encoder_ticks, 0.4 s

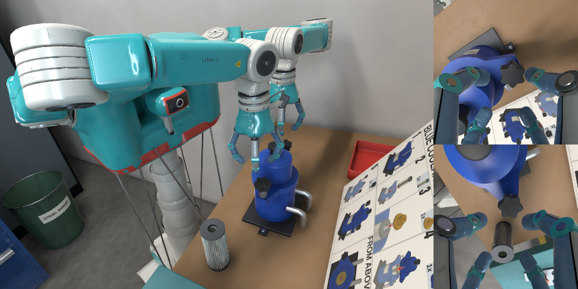R joints 112 27 -90 88 113 -78 131, 418 9 254, -1 0 -100, 62 -79 0, 52, tips 0 -34 123, 31 0 123, 0 31 123, -31 0 123. L joints 78 56 -58 122 -84 99 -157, 371 180 240, 0 0 -100, -50 86 0, 52, tips 0 35 123, 31 0 123, 0 -31 123, -31 0 123. Torso joints 427. Base. Camera 712 -343 596, -64 54 -54, 69 71 -12
3319,2356,1028,3051,3334,1164,3540,52,0,-34,123,31,0,123,0,31,123,-31,0,123,2939,2685,1389,3435,1095,3169,257,52,0,35,123,31,0,123,0,-31,123,-31,0,123,427,0,0,2048

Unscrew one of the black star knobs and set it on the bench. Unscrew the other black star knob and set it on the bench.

3316,2345,1017,3046,3333,1177,3615,22,0,-18,118,9,0,115,0,9,115,-9,0,115,2938,2686,1389,3435,1095,3169,250,40,0,30,123,31,0,123,0,-31,123,-31,0,123,428,0,0,2048
